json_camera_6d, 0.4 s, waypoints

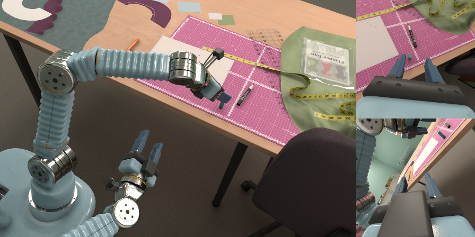R -77 64 872, 26 -74 62, 59 63 50, 49. L 134 -82 975, 55 20 81, 50 70 -51, 50. Camera 1608, 7 -58 -81
{"right": {"position": [-0.077, 0.064, 0.872], "rotation": [0.765, -0.238, -0.598, 0.590, 0.632, 0.502], "gripper": 0.049}, "left": {"position": [0.134, -0.082, 0.975], "rotation": [0.668, -0.689, -0.283, 0.501, 0.697, -0.514], "gripper": 0.050}}

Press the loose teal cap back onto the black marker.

{"right": {"position": [-0.047, 0.023, 0.925], "rotation": [0.512, -0.412, -0.754, 0.838, 0.431, 0.333], "gripper": 0.046}, "left": {"position": [0.137, -0.097, 0.977], "rotation": [0.751, -0.660, -0.037, 0.576, 0.681, -0.453], "gripper": 0.050}}
